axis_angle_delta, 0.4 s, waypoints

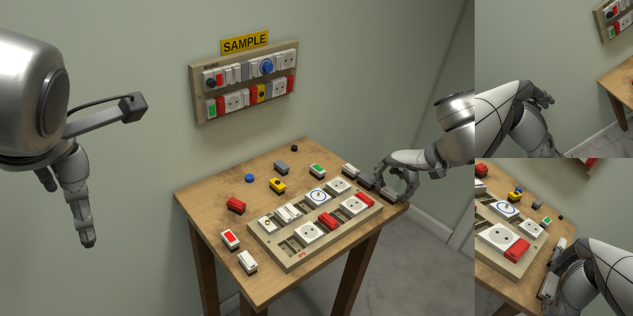R 433 -307 30, 0 0 -100, 100 -1 0, 45, tips 14 20 134, 25 81 135, 7 81 135, -11 43 71. L 502 364 315, 0 0 -100, -100 0 0, 104, tips 9 10 133, 25 -112 135, 6 -113 135, -11 -113 131. Base. Camera 140 355 605, 67 -43 -60, -56 -83 -2

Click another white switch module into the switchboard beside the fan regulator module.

right position: 0.0 0.1 0.2; gripper: 2.9; thumb: 0.0 0.6 -0.1; index: 0.0 -0.5 -0.1; middle: -0.1 -0.3 -0.1; ring: 0.0 0.0 0.0
left position: 0.0 0.0 0.0; rotation: 0.20 -0.98 0.00 0.1
base: 0.0 0.0 0.0
